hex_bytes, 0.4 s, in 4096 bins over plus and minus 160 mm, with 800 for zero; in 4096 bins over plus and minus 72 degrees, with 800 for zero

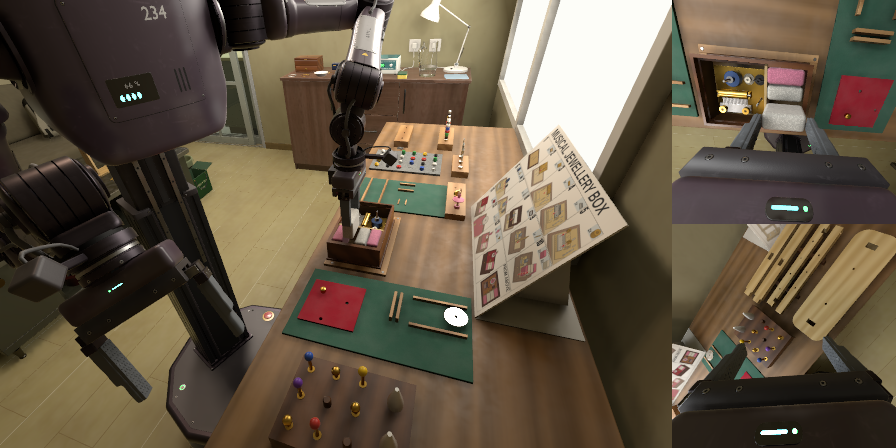R -184 320 199, 47 82 -32, -85 32 -43, 110. L 13 421 619, 0 100 0, -31 0 -95, 64. Base. Camera 550, -3 59 81, 100 5 0

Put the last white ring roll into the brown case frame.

80080080080080080000080E802879800800800791800800800
